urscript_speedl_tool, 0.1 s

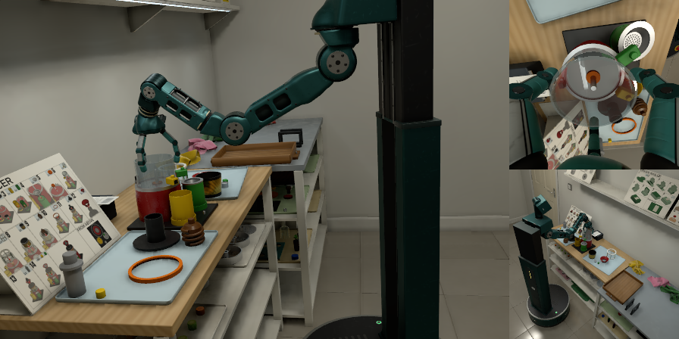R -346 352 1490, 2 100 -2, 67 -3 -74, 117, tips 0 -67 152, 58 34 152, -57 33 152. Base. Camera 1320, -2 26 96, 100 9 0

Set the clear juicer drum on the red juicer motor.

speedl(in_tool([0.006, 0.003, 0.011, 0.00, 0.00, 0.00]), a=5)
rq_move(79)
set_thumb([0.000, 0.000, 0.000])
set_index([0.000, 0.000, 0.000])
set_middle([0.000, 0.010, 0.000])
set_base([0.000, 0.000, 0.00])
